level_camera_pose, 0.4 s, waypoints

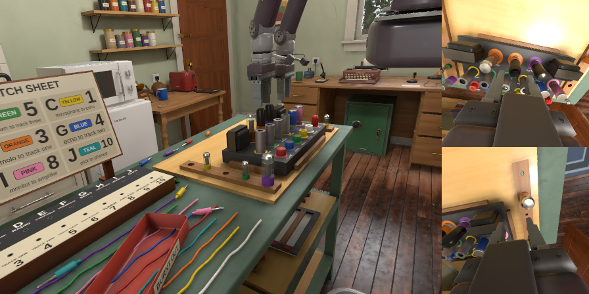R 241 224 1119, 0 100 -1, 57 1 82, 46. L 125 197 916, -1 100 0, 57 0 82, 46. Base. Camera 372, -2 36 93, 100 6 0
R560556530500600499557501582046 L531549479499600500557500582046 B500500500

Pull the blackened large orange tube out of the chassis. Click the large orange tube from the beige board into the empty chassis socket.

R559560542500600500557500582046 L531549479499600501557500582046
